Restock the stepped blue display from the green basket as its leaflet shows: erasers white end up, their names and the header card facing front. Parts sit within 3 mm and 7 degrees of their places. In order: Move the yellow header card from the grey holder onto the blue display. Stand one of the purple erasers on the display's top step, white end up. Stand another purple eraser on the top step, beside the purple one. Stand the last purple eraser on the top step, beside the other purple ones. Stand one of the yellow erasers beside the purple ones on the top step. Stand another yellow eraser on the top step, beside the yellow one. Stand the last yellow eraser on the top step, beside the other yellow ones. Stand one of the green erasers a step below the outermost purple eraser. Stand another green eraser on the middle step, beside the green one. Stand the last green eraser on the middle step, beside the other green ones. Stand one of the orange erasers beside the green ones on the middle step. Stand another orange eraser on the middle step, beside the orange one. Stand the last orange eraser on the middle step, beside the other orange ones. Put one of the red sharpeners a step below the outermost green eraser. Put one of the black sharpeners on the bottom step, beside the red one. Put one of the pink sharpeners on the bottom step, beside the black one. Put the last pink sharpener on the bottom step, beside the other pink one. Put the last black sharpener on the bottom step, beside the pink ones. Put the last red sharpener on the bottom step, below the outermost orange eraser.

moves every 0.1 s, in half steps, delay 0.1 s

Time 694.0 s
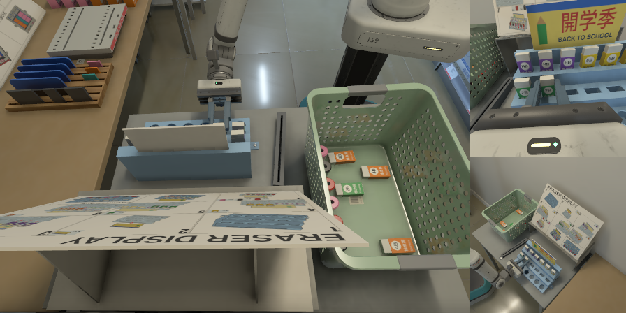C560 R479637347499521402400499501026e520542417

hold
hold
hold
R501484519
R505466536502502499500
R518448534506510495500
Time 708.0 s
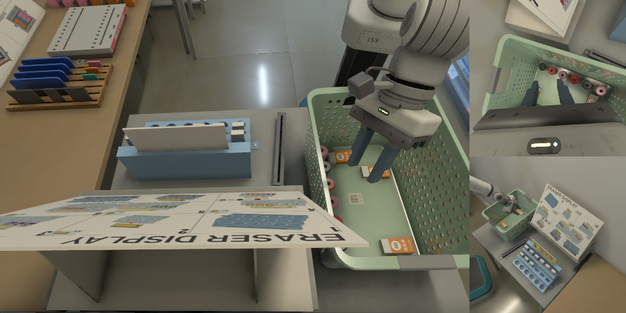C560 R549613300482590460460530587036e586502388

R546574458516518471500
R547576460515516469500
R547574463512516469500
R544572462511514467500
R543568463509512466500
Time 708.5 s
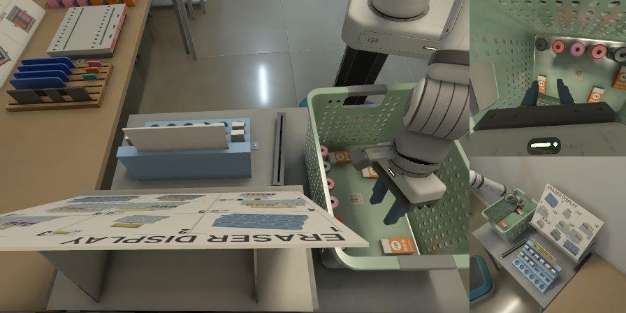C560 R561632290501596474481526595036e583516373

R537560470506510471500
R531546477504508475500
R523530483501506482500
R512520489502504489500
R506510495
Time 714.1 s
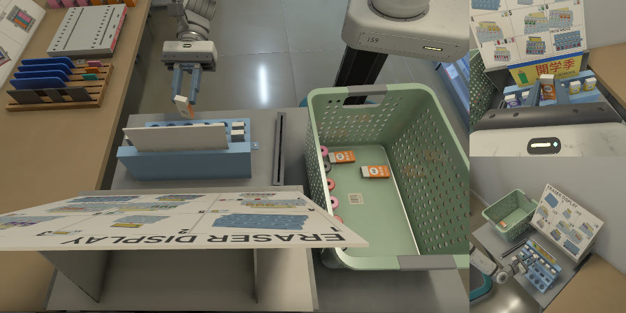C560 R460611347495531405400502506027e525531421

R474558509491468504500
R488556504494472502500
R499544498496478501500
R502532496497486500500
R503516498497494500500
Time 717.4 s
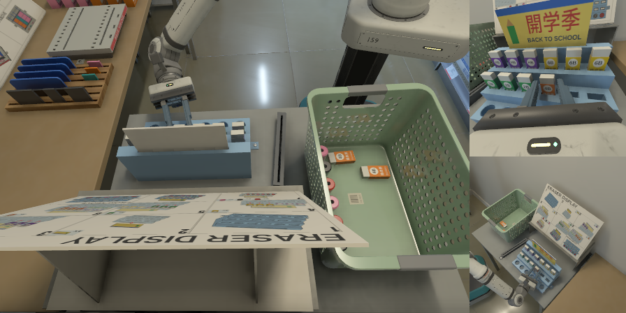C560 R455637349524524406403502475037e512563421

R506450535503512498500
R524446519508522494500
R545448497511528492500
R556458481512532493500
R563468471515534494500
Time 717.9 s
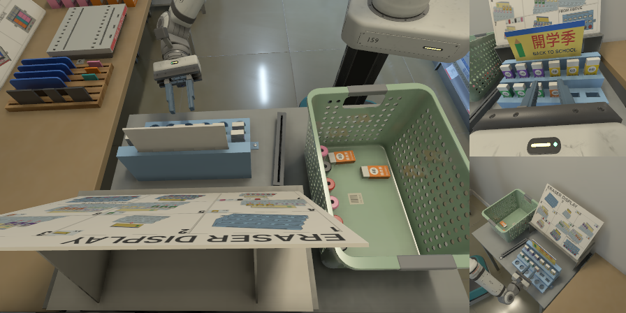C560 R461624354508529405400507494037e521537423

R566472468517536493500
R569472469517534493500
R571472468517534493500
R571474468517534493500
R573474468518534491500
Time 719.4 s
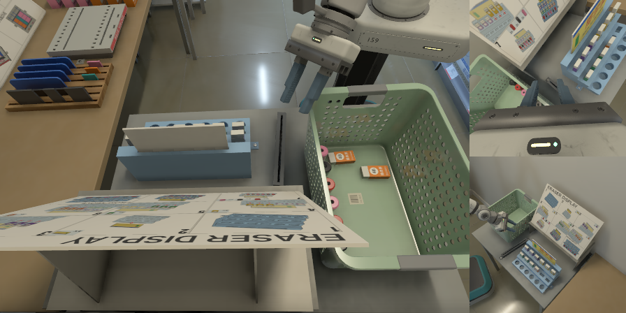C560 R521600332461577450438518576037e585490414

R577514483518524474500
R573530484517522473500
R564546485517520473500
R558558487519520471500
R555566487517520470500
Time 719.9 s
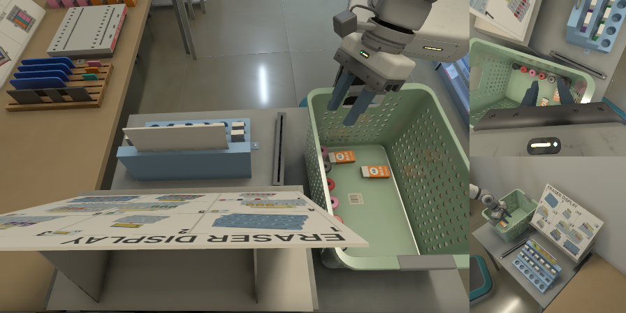C560 R542605328472592471461516590037e590491408

R552568486515520469500
R547570490515518469500
R547572493515516469500
R547572493513516468500
R545572494512516466500
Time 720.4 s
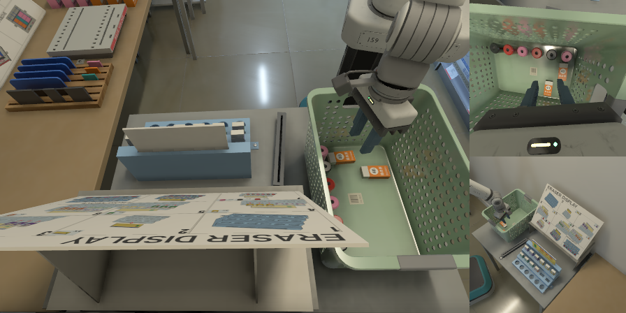C560 R555624325496599489482510598037e585500391

R543572498512516466500
R543570501511516467500
R537560500507512470500
R530548500507510475500
R518532501503508483500
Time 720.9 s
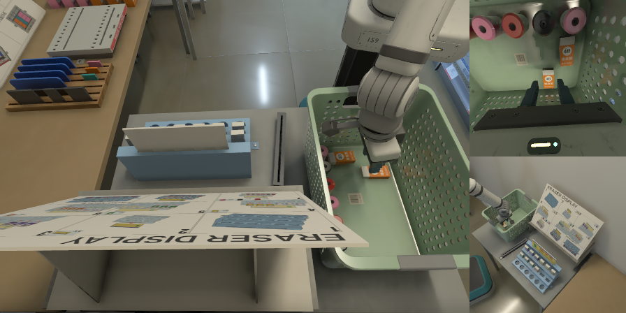C560 R568644324528596499498502600037e576516376

R511520502502504489500
R506508501
hold
hold
hold
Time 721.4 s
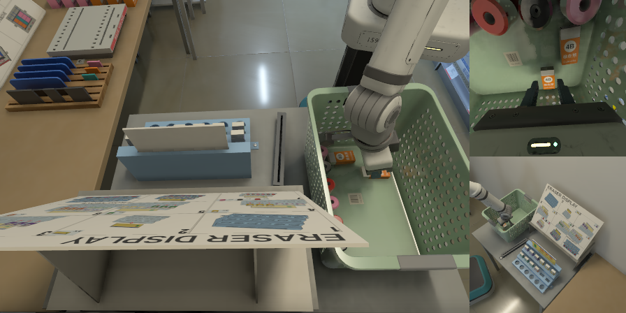C560 R570648324534594500501500600037e574518374

R501510502
R500520503
R498522501
R500520500
R500520500
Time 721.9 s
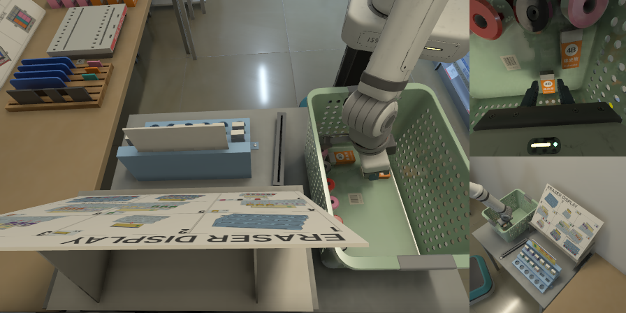C560 R570652324534594500501500600037e573520373

R500518500
R500512500
R501508502
hold
hold
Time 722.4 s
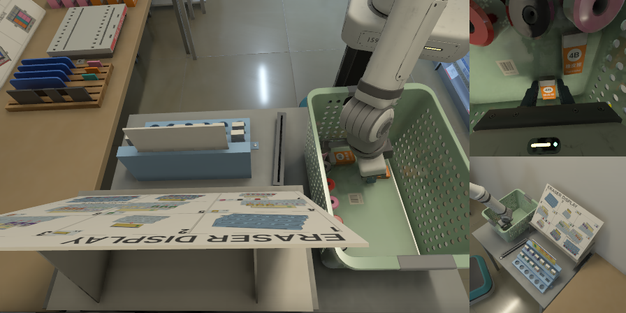C560 R570656324534594500501500600037e572523371

R500500500500500500463
hold
hold
hold
hold
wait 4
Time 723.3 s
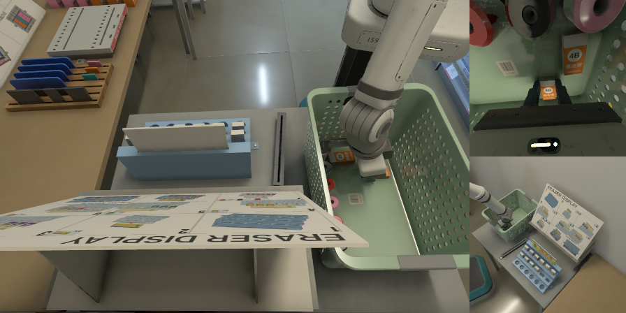C560 R570656324534594500501500600027e572523371

hold
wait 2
R500474500
R497446500500500503500
R485422504497498510500
R470410507496494515500
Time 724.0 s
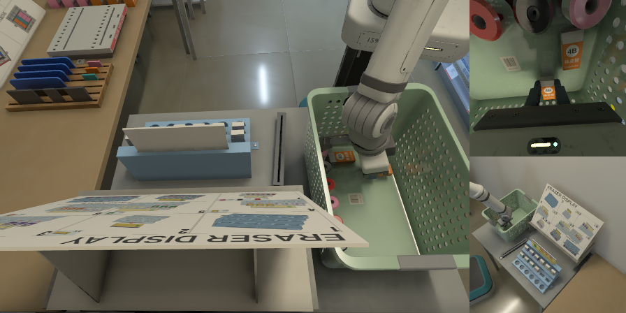C560 R570648324533594499501500600026e575516376

R453402507495490524500
R444404509493488530500
R437408509491488534500
R433412510489488536500
R431416511489488536500
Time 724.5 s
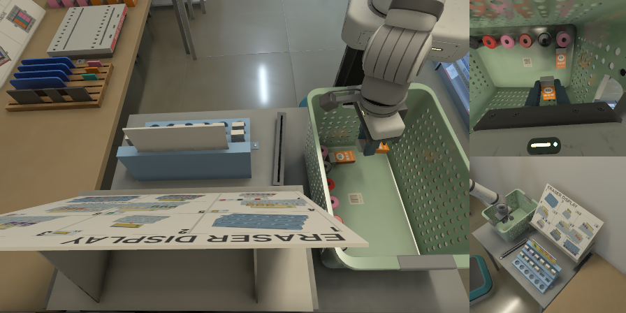C560 R557625326511599495492506599026e581503390

R432418513490488537500
R432420513490486537500
R430424510489486536500
R427430509489486536500
R424438512489486536500
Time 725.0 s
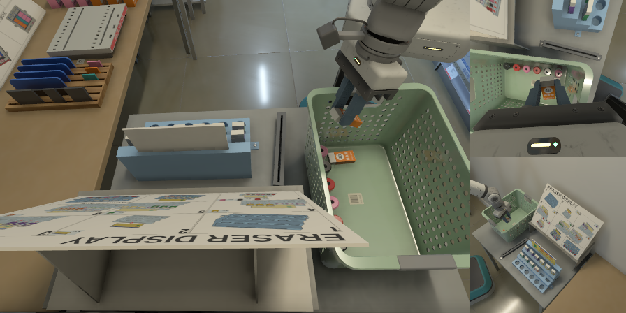C560 R537601330477596482475512596026e588491408

R418452513488482534500
R411466514487480532500
R402486515487478530500
R397502516487476527500
R395516516487474527500
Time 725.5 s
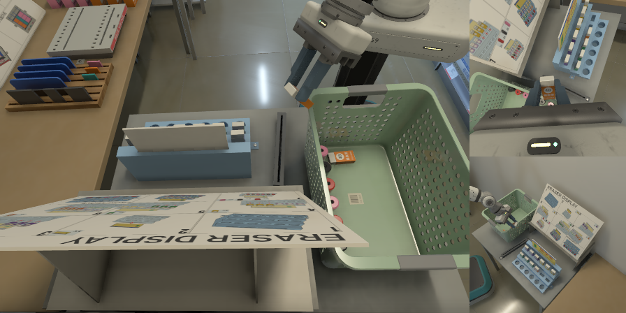C560 R516592333456584467457512589026e586490414

R393522517487474527500
R393526517486472525500
R393526520486472525500
R394528521486472525500
R397528522486472525500
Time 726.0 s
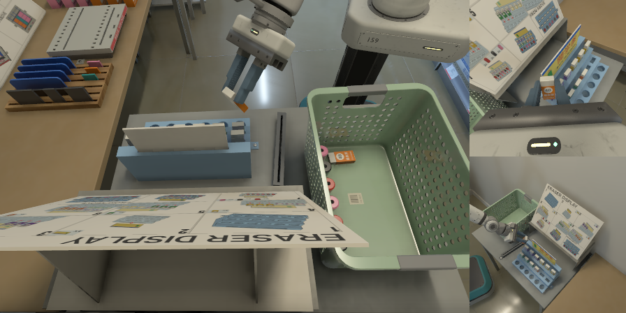C560 R487597337449567446433509573026e570495413

R398530521485472524500
R402530523485470521500
R408530523486468518500
R414532521486466515500
R421534521487466512500
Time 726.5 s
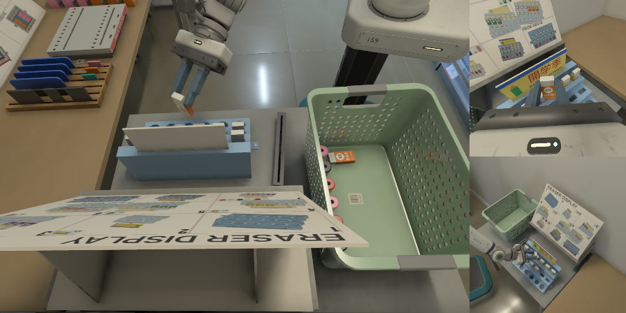C560 R459606343458547422412501548026e540514415

R430536520487466510500
R443542517488464507500
R457550512491462504500
R478556507493466500500
R494554502494472499500
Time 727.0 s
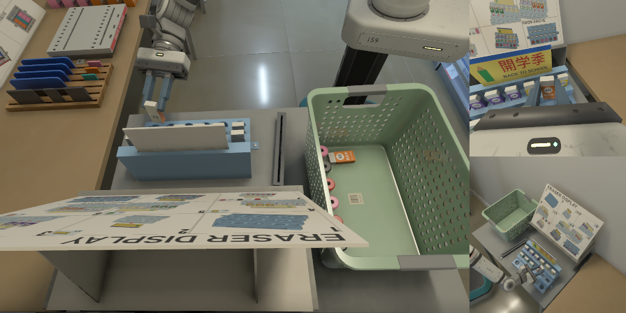C560 R443618348485537408401498515026e520540420

R500542497496478498500
R502528496496486498500
R503514498497492500500
R503506500
hold
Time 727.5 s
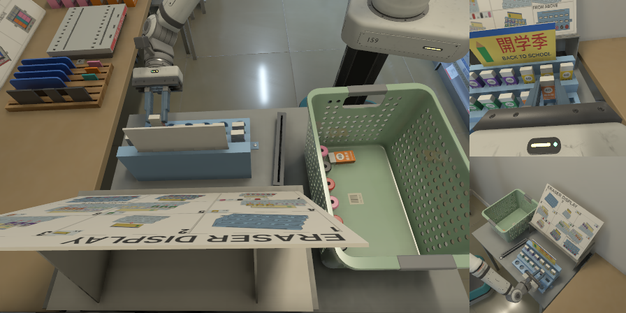C560 R443627347500534406400500500026e515551420

hold
hold
R500510500503500500500
R500522500504498499500
R502522499
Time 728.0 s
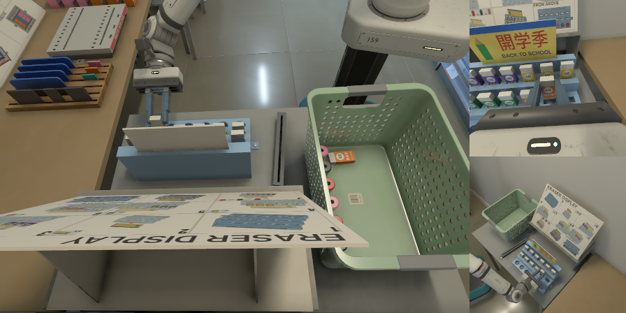C560 R443629347501536407400500499026e515552420

R500516500
R501510502
R501512502
R500516500
R500520500
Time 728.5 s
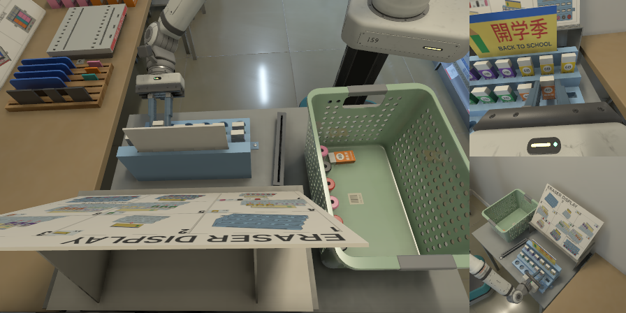C560 R443634347501536407400500499026e514555420

R500518500
R500516500
hold
hold
R500500500
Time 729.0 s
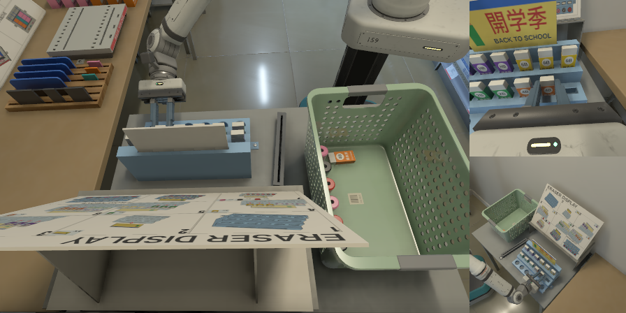C560 R443637347501536407400500499026e513558420

hold
R500500500500500500510
hold
hold
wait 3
R501480519
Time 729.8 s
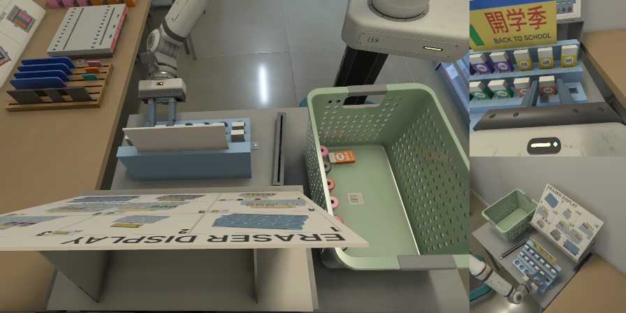C560 R443637347501536407400500499036e513558420

R505462536502502499500
R522448533505512496500
R544446515509522496500
R564450495512528493500
R574458482514532492500
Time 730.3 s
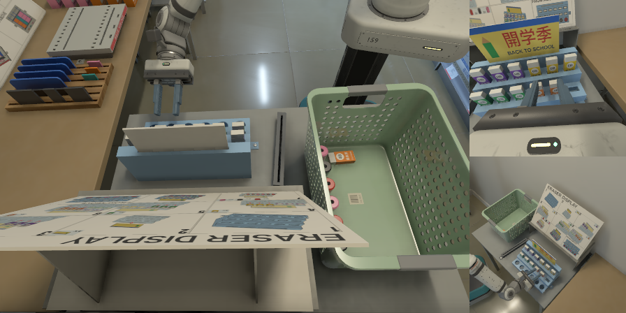C560 R452625353489541410401503514036e522535422

R578466474517534493500
R580470471518534491500
R583472471518532491500
R586472471519532489500
R587470473520532487500
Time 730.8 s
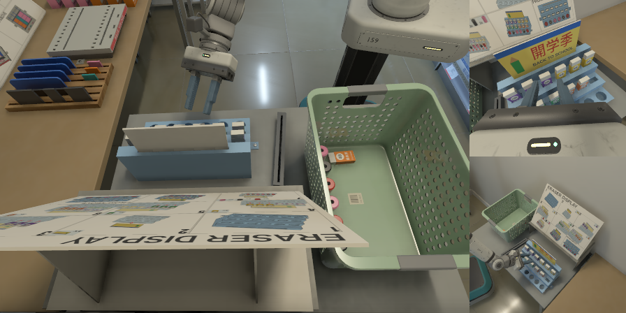C560 R474616345466557425411506545036e546510414

R588468475519530486500
R589466476519530486500
R592466477520530483500
R595466477520530483500
R595468477518530484500
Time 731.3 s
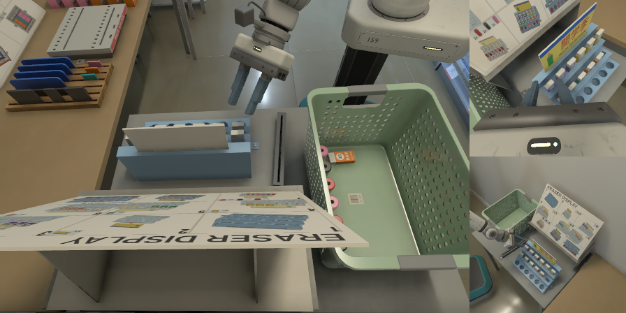C560 R496608339457572446427507568036e567497411

R599472479520530483500
R600474481520530483500
R600480481520530483500
R599490482519528481500
R591504482519526479500
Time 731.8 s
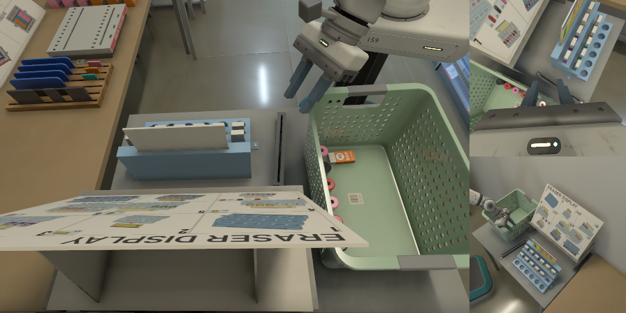C560 R523601334458586473451503587036e585491411

R580518483519526476500
R568538484518524474500
R556554486517520473500
R543568488517520470500
R534576489516520468500
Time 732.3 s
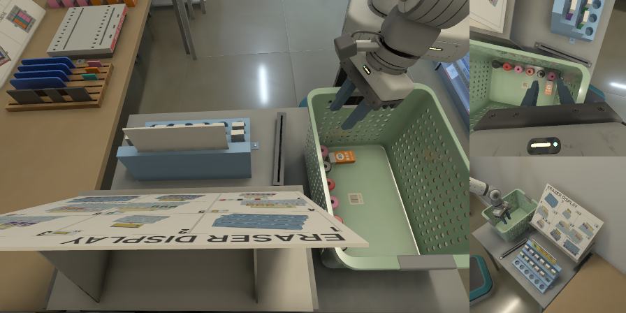C560 R543609330476597496471496596036e588494401

R528584494516518468500
R526588501515518469500
R523592508515520469500
R522592513515518469500
R517582517511516472500
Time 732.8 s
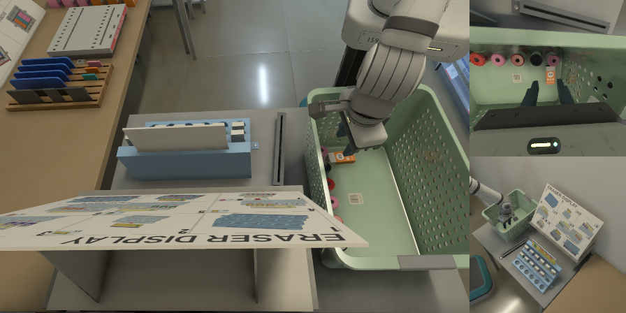C560 R551636330509599514488487598036e575512380

R514568519509514478500
R509548516505510484500
R507530510503506490500
R504512505
R502502503
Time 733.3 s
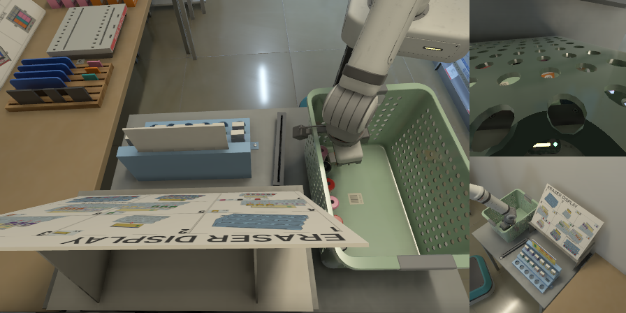C560 R553648334523596518494483598036e569520375

R501500502500500500500
hold
R498500501
R498508504
R499518506502498499500
R499522506
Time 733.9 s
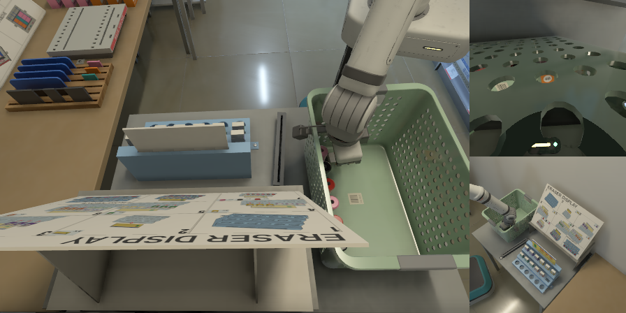C560 R553649334523596518494483598036e568521374

R500520503
R500518503
R500518503
R501514502
R500508500
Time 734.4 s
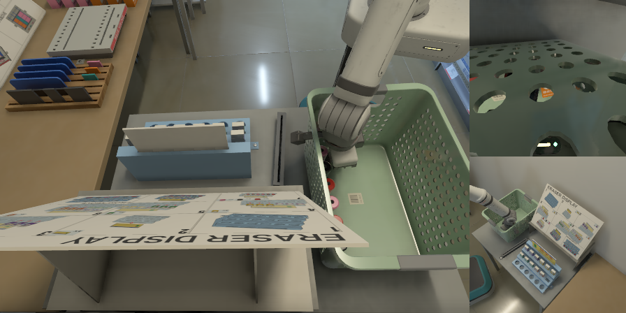C560 R553655335523595519493482598036e567524372

R500502500
hold
R500500500500500500464
hold
hold
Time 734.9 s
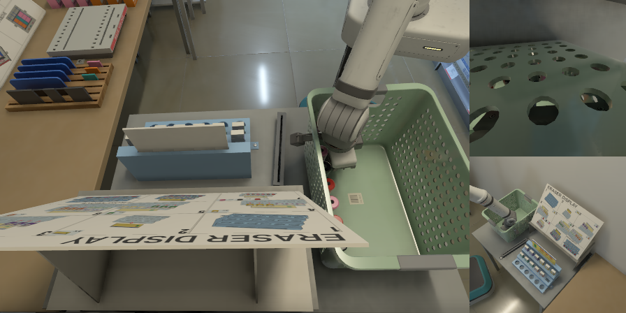C560 R553655335523595519493482598036e567525372

hold
hold
hold
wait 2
R500476497
R501450492498500501500
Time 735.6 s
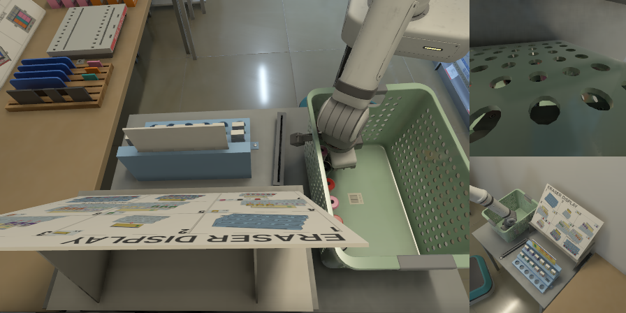C560 R553654335523595519493482598027e567524373

R500424487496498505500
R499408486494496509500
R493398483492494516500
R484394482488492521500
R476392481486490525500
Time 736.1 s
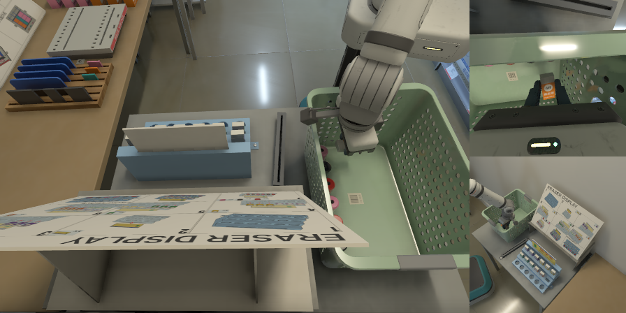C560 R552632331513598514491487599027e574512381

R469394481485490526500
R459400481484490529500
R447406482484490532500
R431418481482490533500
R420432482482490533500
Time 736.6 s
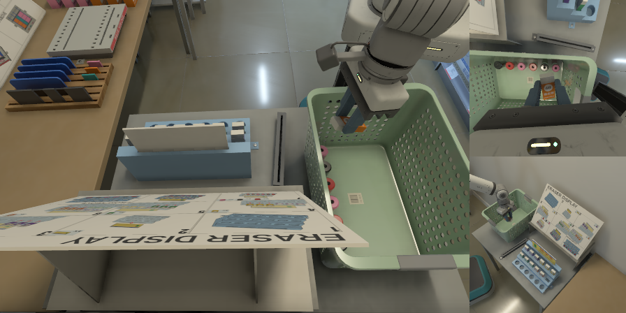C560 R541604326486599499484499599027e584498396

R405446483482490533500
R397458482482488533500
R389470481484488532500
R385480483483488530500
R384488484483486527500
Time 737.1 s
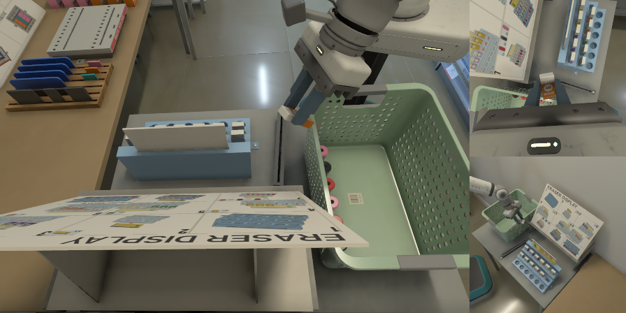C560 R513592321459589481472508596027e582496402

R385492486485486526500
R385496486483484525500
R383498487483484525500
R384498491485484524500
R387502492484484522500
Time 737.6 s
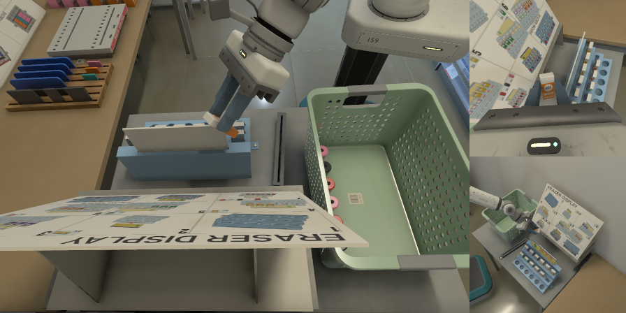C560 R479590317443572460455514588027e568502400

R385504493484482522500
R384506494483482525500
R383506497483482525500
R384506498485482526500
R385510503485480526500
